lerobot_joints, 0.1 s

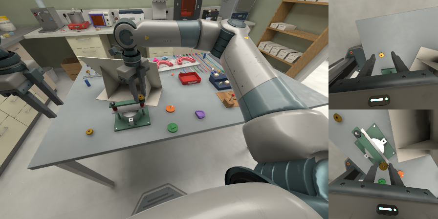R joints 103 22 -89 104 -78 93 -136, 552 -40 148, 1 0 -100, 62 -78 0, 40. L joints 116 52 -103 109 108 -93 -39, 550 298 179, 0 0 -100, 100 -8 0, 60. Torso joints 638. Camera 131 -23 502, 64 -21 -74, -31 -95 0
{"right_j1.pos": 102.7, "right_j2.pos": 22.0, "right_j3.pos": -88.7, "right_j4.pos": 103.9, "right_j5.pos": -77.6, "right_j6.pos": 92.9, "right_j7.pos": -136.0, "right_grip.pos": 31, "left_j1.pos": 116.4, "left_j2.pos": 52.0, "left_j3.pos": -102.8, "left_j4.pos": 109.5, "left_j5.pos": 107.7, "left_j6.pos": -92.5, "left_j7.pos": -38.8, "left_grip.pos": 47, "t1.pos": 638.4}

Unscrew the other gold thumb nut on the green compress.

{"right_j1.pos": 105.4, "right_j2.pos": 22.0, "right_j3.pos": -92.2, "right_j4.pos": 103.6, "right_j5.pos": -75.5, "right_j6.pos": 90.2, "right_j7.pos": -99.1, "right_grip.pos": 36, "left_j1.pos": 116.4, "left_j2.pos": 52.0, "left_j3.pos": -102.8, "left_j4.pos": 109.4, "left_j5.pos": 107.7, "left_j6.pos": -92.5, "left_j7.pos": -38.8, "left_grip.pos": 47, "t1.pos": 637.9}
